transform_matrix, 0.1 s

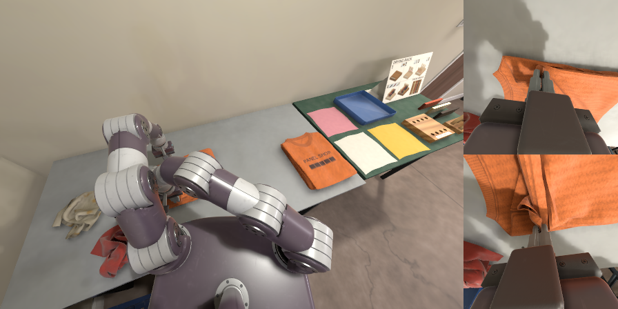R 270 264 846, 0 0 -100, 35 -94 0, 4. L 489 344 850, 1 0 -100, 34 -94 0, 7. Base. Head 0 54. Camera 15 1 1564, 58 0 -81, 0 -100 0
right matrix: 0.937 0.348 0.000 0.270 0.348 -0.937 -0.002 0.264 -0.001 0.002 -1.000 0.846; gripper: 0.004
left matrix: 0.940 0.341 0.008 0.489 0.341 -0.940 0.002 0.344 0.008 0.000 -1.000 0.850; gripper: 0.007
base: 0.000 0.000 0.000
head: -0.002 0.949

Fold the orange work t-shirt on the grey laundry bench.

right matrix: 0.937 0.349 0.001 0.270 0.349 -0.937 -0.004 0.265 -0.001 0.004 -1.000 0.846; gripper: 0.000
left matrix: 0.940 0.341 0.008 0.489 0.341 -0.940 0.001 0.345 0.008 0.001 -1.000 0.850
